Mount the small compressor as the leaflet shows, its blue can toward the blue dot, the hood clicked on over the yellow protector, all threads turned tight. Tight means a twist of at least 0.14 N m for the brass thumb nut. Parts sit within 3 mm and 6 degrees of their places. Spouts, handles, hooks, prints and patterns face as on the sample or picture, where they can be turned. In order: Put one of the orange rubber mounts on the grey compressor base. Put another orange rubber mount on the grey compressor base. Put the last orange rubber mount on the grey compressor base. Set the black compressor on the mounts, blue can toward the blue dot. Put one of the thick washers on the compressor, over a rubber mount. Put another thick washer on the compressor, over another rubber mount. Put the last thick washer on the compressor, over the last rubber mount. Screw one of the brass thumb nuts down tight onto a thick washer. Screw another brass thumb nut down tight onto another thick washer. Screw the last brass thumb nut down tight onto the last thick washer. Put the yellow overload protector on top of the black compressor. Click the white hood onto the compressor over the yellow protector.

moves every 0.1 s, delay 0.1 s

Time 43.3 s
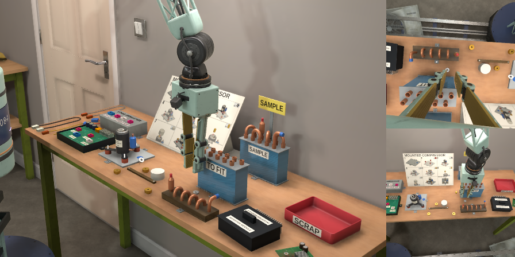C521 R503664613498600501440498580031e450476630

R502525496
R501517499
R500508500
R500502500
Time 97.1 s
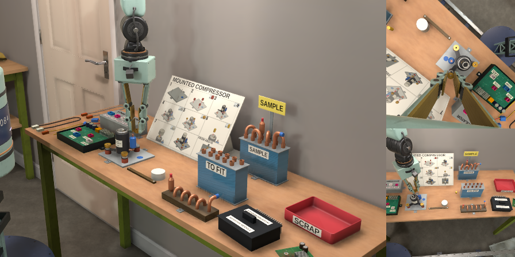C521 R452663689499600500404499527021e443459688

R499518500500500499500
R499509499
R500503500
hold
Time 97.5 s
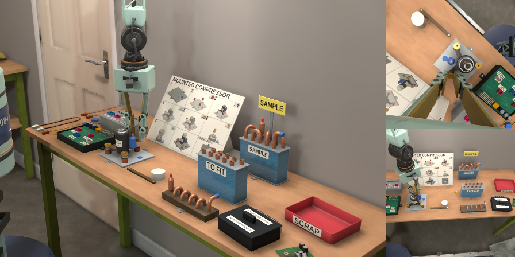C521 R452666689499600500404500527021e447464689

hold
hold
R499502500
R499505500
R499506500
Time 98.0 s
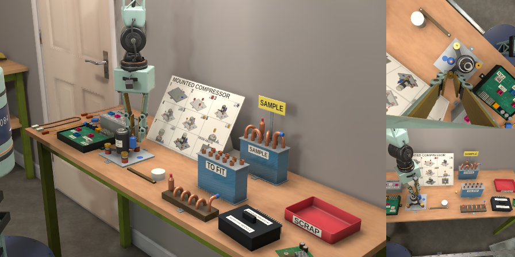C521 R452667689500600500404500527021e448465689

R500506500
R500505500
R501505500500503500500
R501503500500517500500
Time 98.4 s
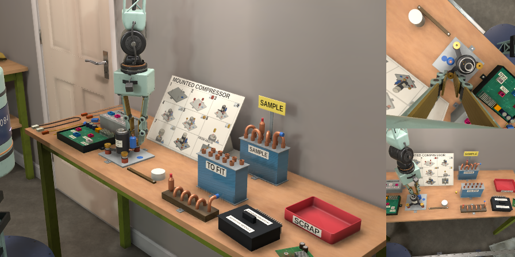C521 R452669689499600500404499528021e449467689

R501502499500532500500
R501502499500533500500
R501502499500519500500
hold
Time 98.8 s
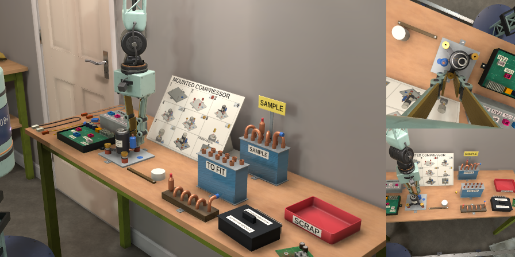C521 R452669689499600500421499562021e449467689

hold
R500502500500500500505
hold
hold
hold
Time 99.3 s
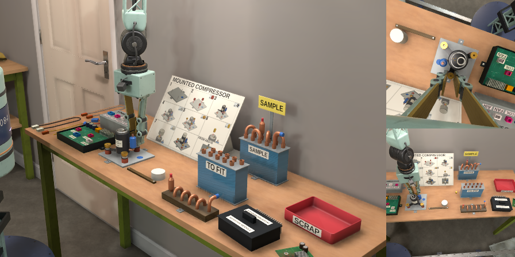C521 R452670689499600500422499562026e449468689

hold
R503499498
R505499497
R508499502
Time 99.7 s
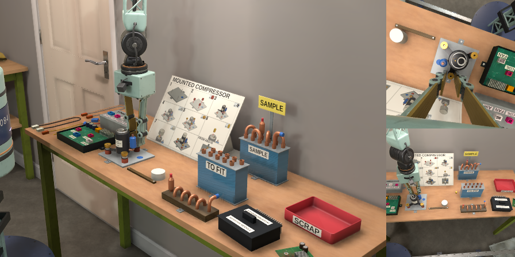C521 R452670689499600500422499562026e449468688

R511499508
R507499511
R499499509
R489499497
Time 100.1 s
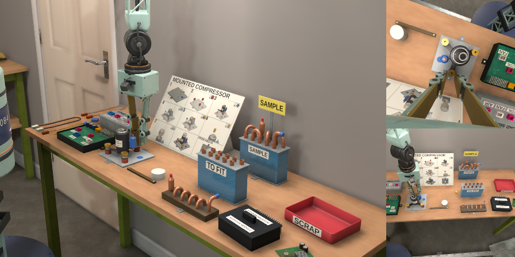C521 R454670692498600500422499562026e449467691

R484499486500500499500
R490500482
R502500489
R513500502
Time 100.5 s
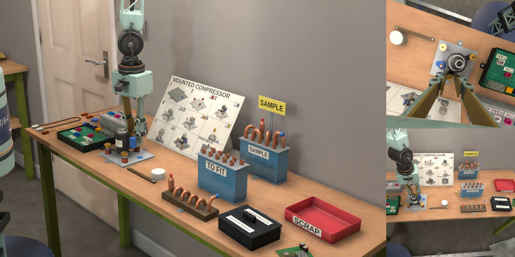C521 R451670687500600500422500562026e449467687

R517500515
R512500517
R501500511
R489499497
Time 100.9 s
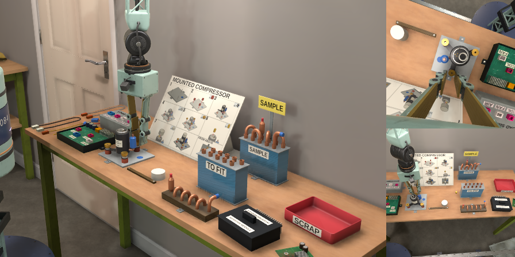C521 R454670692498600500421499562026e449467691

R485500486
R490500483
R501500489
R513500503
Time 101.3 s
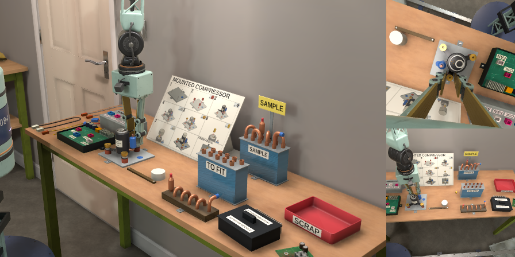C521 R450670687500600500422500562026e450467687

R517500514
R512500517
R501499511
R489499497
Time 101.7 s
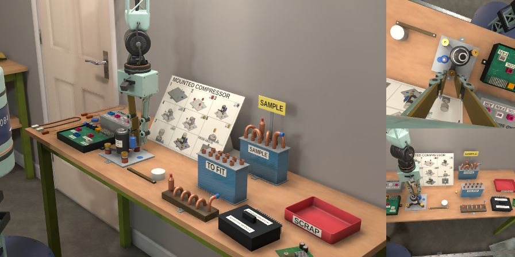C521 R454670692498600500422499562026e449467692

R485500486
R490500483
R502500489
R513500502
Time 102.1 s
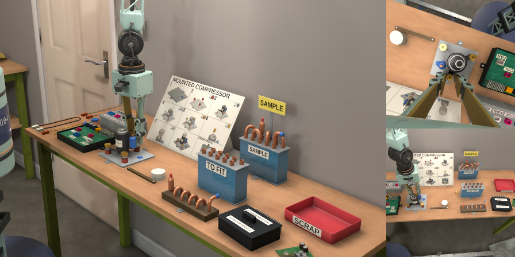C521 R450670687500600500422500562026e449467687

R517501515
R512500517
R501500511
R489500497
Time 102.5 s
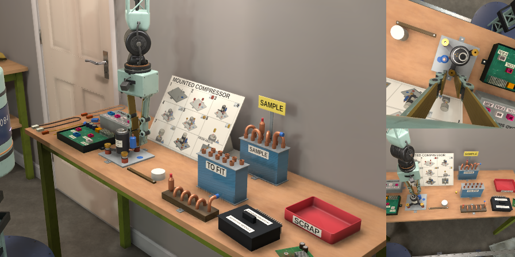C521 R454670692498600500422499562026e449467691

R485500486
R491500483
R501500489
R512501503
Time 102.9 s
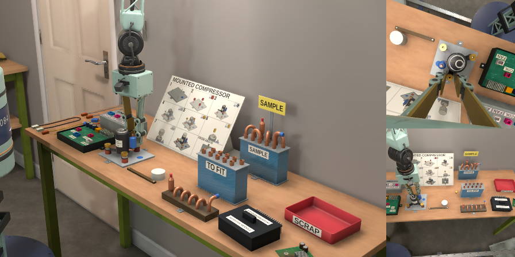C521 R451670687500600500422500562026e449467687

R517500514
R512500517
R501500512
R492500501
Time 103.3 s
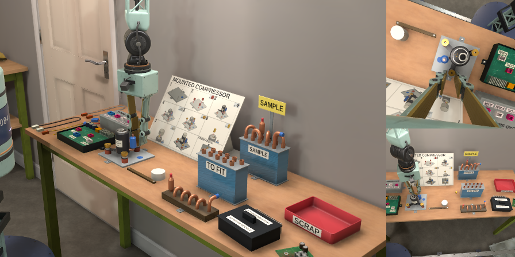C521 R454670692498600500422499562026e449467692

R490500493500499499500
R493500491500493500500
R499500494500484500500
R502500497500475501500
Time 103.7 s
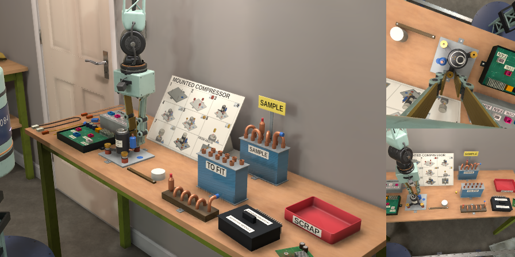C521 R452670690500600500417500556026e449467690

R502500498500471501500
R500500500500479500500
R500500500
R500500500500499500500
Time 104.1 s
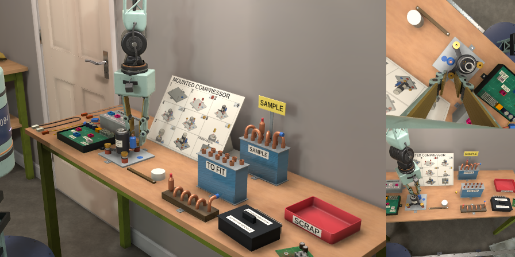C521 R452670689500600500403500526026e449467689

hold
hold
R500500500500500500490
hold
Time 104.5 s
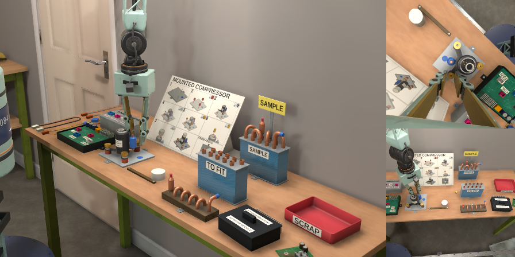C521 R452670689499600500404500526026e449467689

hold
hold
hold
R501500500500500500493
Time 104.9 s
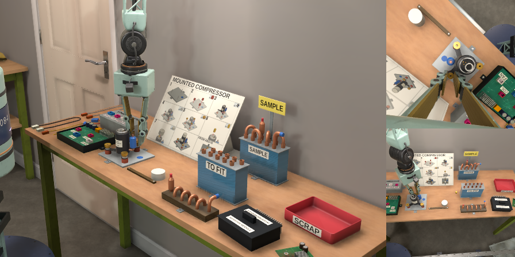C521 R452670689499600500403499526020e449467689

R501500500500502500504
R501500500500514500500
R502500500500527500500
R502500500500533500500
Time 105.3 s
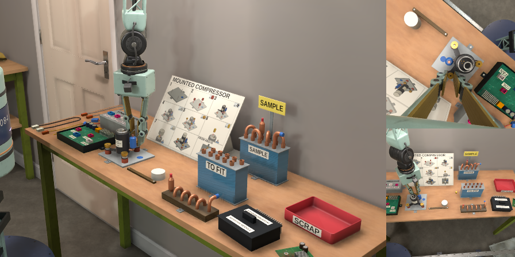C521 R452670689499600500410499544020e449467689

R502500500499533500500
R501500500499527500500
R501500500500520499500
R501500500500512499500
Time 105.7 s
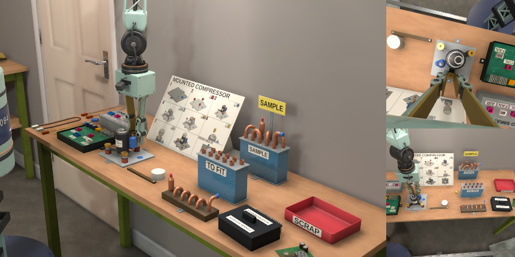C521 R452670689499600500434499575020e449467689

R501500500500505499500
hold
hold
R501500500500506499500
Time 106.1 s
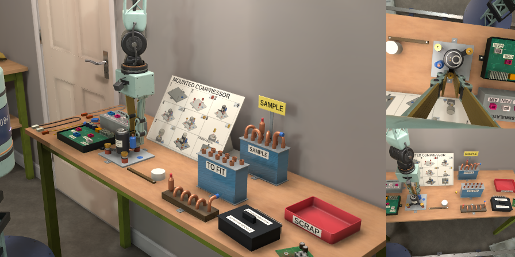C521 R452670689499600500435499576020e449467689

R501500500500509500500
R501500500500508500500
hold
R501500500500502499500
